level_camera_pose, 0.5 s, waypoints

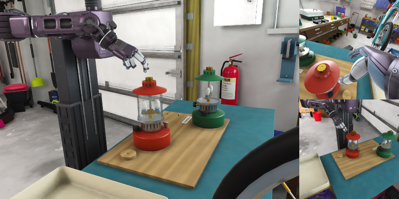R -51 119 817, 30 87 40, 79 0 -61, 70, tips 12 -2 104, 20 81 105, 5 81 105, -8 33 56, -18 32 50. Base. Camera 1281, -1 28 96, 100 4 0
R487530454530587540579500439070t500500500i500500500m500500500r500500500l500500500 B500500500

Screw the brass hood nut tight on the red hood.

done
